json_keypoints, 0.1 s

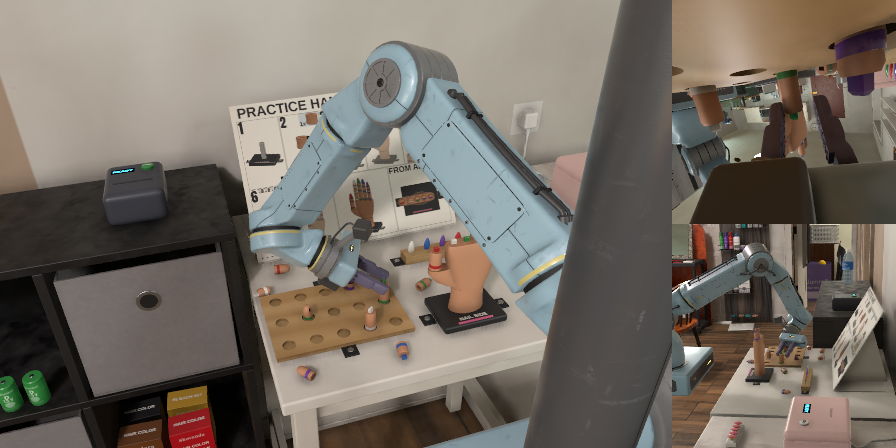R 476 96 47, -33 -79 -51, 92 -39 0, 28. Base. Camera -216 359 608, 83 -23 -51, -28 -96 -3
{"arm": {"points": [516.2, 190.7, 108.4, 454.4, 104.9, 47.0, 498.3, 86.6, 46.9]}, "base": [0.0, 0.0, 0.000]}

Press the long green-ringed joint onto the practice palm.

{"arm": {"points": [514.2, 192.4, 109.4, 452.3, 106.6, 48.0, 496.2, 88.3, 47.8]}, "base": [0.0, -0.1, 0.000]}
